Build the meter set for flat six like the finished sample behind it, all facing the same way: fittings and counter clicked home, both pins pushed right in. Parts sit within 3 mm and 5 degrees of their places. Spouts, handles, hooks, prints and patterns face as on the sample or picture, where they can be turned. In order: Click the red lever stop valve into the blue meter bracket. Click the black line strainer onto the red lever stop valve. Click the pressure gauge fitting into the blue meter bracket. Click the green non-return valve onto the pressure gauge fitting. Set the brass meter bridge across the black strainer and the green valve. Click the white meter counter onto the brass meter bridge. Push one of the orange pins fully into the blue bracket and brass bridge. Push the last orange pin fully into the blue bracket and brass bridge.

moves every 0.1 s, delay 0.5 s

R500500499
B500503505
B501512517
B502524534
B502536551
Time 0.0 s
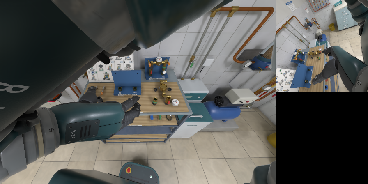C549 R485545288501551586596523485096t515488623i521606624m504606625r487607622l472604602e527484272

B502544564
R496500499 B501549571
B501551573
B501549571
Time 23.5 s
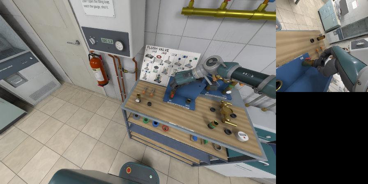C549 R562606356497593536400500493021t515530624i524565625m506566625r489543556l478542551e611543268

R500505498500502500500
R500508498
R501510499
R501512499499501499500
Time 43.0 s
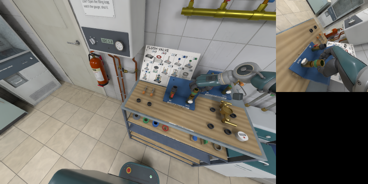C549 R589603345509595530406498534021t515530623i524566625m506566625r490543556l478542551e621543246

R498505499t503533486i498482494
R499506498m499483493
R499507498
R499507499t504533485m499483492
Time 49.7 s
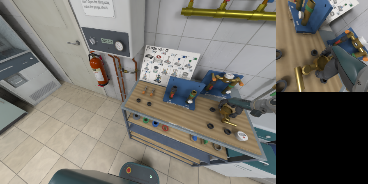C549 R641631325500600500469500595052t515513624i524580625m506580625r490540566l478539559e624552232

R499496499t503540488i498479496m499479494r500500497l501501498
R498492500l501500498
R496481499501499500500r500500497l500500498
R491469497502497499500t503540487r499500497l500500498
R479464492503491498500
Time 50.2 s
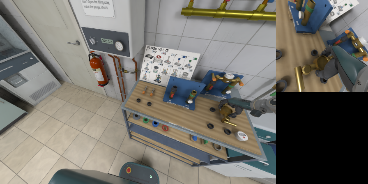C549 R641631325500600500469500595048t515515624i524578625m506579625r491540564l479539557e624552232

R466464487503484498500r500501497l500501498
R460470485503481497500
R459476485504480497500
R459482484503480497500i498479495r499501498l500501498
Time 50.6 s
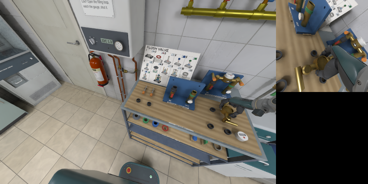C549 R640627325500600500468500595048t515515625i524577625m506578625r491540561l479540555e623551231

R460483485503480496500
R460484487503480496500
R461484490502480496500r500502499
R463484494501480497500
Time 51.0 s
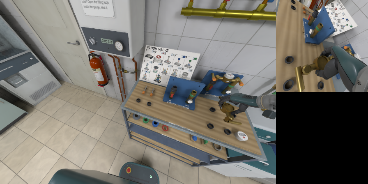C549 R628615320504600505448498586048t515515624i524578625m506578625r491541558l479541553e624551222

R465484499500480497500
R466484504500479497500
R468484509499480497500e500487527
R470484513498480498500e499483533
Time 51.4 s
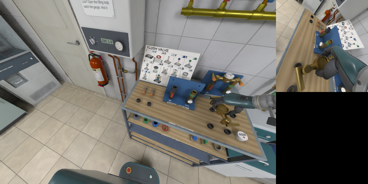C549 R612610315507599511426497567048t515515624i524578625m506578625r490541556l478542551e623552215

R473483518497480498500e497482539
R475483523497480498500e494483546
R476484527496480499500e490483550
R478484531496480500500e485484555
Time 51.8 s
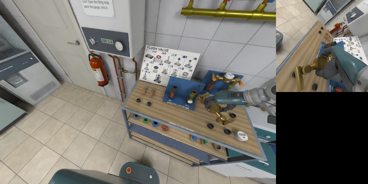C549 R599604316508599514410501543048t515515624i524578625m506578625r490543556l478542551e624550219

R480484533495480500500e480487558
R481484535495480500500e475490559
R481486536496481501500e471495559
R481488535496481501500e466498557
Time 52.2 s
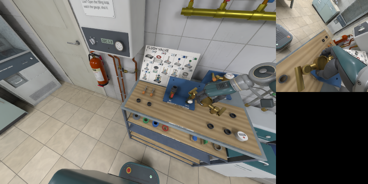C549 R589599324507599513401505516048t515515624i524578625m506578625r490543556l478542551e623544235

R482491531496482501500e463500553
R486496523497486500500
R491502515499492500500
R496502506500496500500
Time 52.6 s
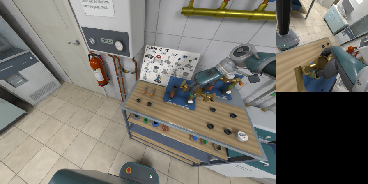C549 R581594337503600507401504487048t515515624i524578625m506578625r490543556l478542551e615538258

hold
hold
hold
hold
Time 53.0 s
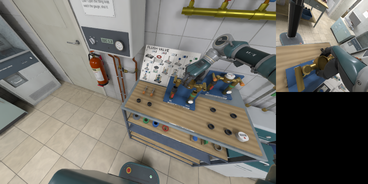C549 R575592349501600503406501465048t515515624i524578625m506578625r490543556l478542551e602537278

R498499499
R499500499
R500501499501500501500
R500501499
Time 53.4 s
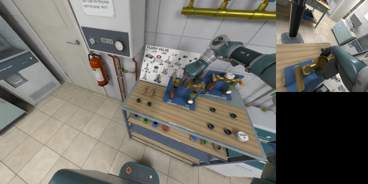C549 R575593350500600503407501463048t515515624i524578625m506578625r490543556l478542551e600538281

R500501499
R499501499
R499502499
R498503498
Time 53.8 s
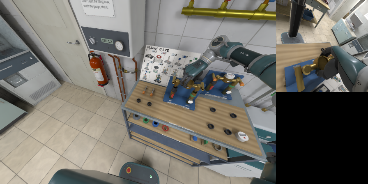C549 R575594350500600503407501463048t515515624i524578625m506578625r490543556l478542551e600539281

R499503498
R499502498
R499503499
R498504499
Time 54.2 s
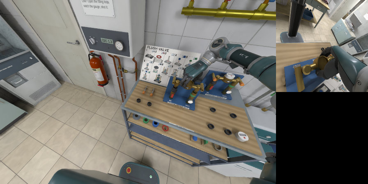C549 R575596351499600504407501463048t515515624i524578625m506578625r490543556l478542551e600540281

R498504499
R498504498
R498505498
R498505498500500500500
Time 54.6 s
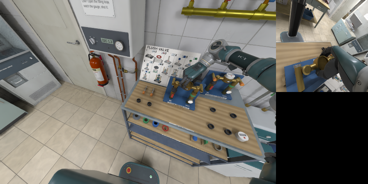C549 R576598351499600504407501463048t515515624i524578625m506578625r490543556l478542551e600541281

R498505499
R498503499
R498501499500500500500
R499499499
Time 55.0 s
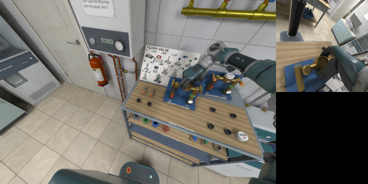C549 R575600351499600504407501463048t515515624i524577625m506578625r490543556l478542551e600542282

hold
hold
R498501498t501522496i499490499m500490498
R498500498t500501500i500500501m500499500
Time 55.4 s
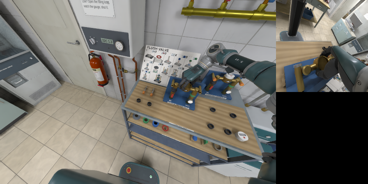C549 R576602351499600504407500463048t515515624i524577625m506578625r490543556l478542551e600543282

Rt500499500i500501500m500501500
R499497499t500499500i500502500m500502500
R499486499t500499500i500502500m500502500
R501475496501500499500t500499500i500503500m500503500
R514476483504498497500t500494500i500506500m500506500r500499504l500499503
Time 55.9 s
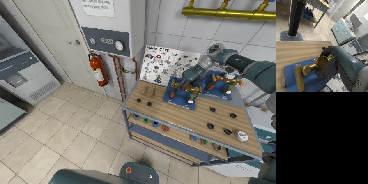C549 R576602351499600504407500463048t515515624i524577625m506578625r490543556l478542551e600543282

R530488469506497494500t500497500m500505500
R540502460507496493500i500502500m500502500r500498507l501498506
R541511459508496492500t500501500l500499503
R539516460507495492500r500500504l500500503
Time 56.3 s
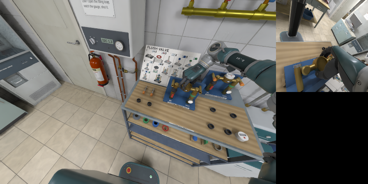C549 R576598351499600504407500463054t515511624i524580626m506580625r490543556l478542551e600542282

R538517460506495493500i500500499r500499503l501499503e522506456
R539517461504496495500r500500502l501499503e517505460
R540518460501496496500i500501500r500500502e514509462
R541518461499496498500r500500501l500500501e511513468
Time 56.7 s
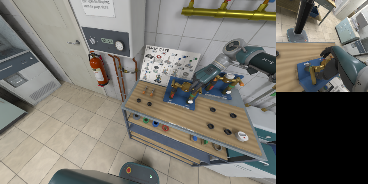C549 R588595339506599513409511460062t514508625i524584626m506585625r490541561l478540555e610538269

R541518461497495499500e508511473
R541518462495496501500
R540517462493496503500m500501500
R541518462491496505500
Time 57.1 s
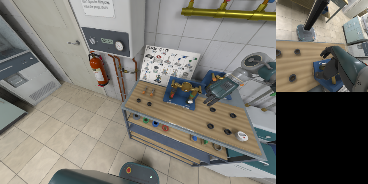C549 R605603324514597521413522456061t514509625i524584625m506584625r490540565l479539559e619540250

R541518462489495506500
R539519464489495506500
R535520468491496505500i500501500
R526519476493497503500
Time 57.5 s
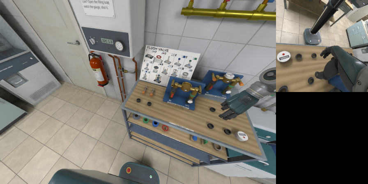C549 R622610308512598518416520449061t514509625i524585625m506584625r490540566l479539559e622544238

R516516484496498502500
R506509493
R500503497
hold
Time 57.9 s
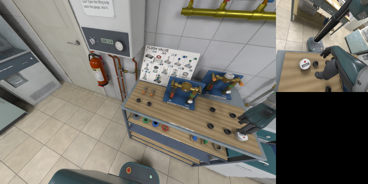C549 R638619293503600505419505442061t514509625i524585625m506585625r490540566l479539559e623548237

hold
R500508502499502500500
R500517504499504499500t501502500i500498500m500498500
R500521503t501505500
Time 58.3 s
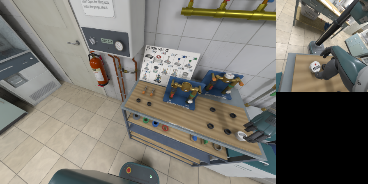C549 R644624288499600501420500440062t514509625i524585625m506585625r490540566l479539559e622551240

R499519500t500502500
R498516499500500500500t500504500i500495500m500495500
R498512499t500504500i500495500
R498506499i500495500m500495500
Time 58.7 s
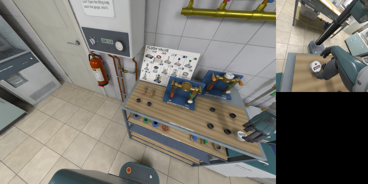C549 R645625288500600500419500441062t514509625i524586625m506585625r490540566l479539559e622552241

Rt500504500i500495500m500495500
Rt500504500i500495500m500495500
R499499499t500504500i500495500m500495500
Rt500499500i500495500m500499500
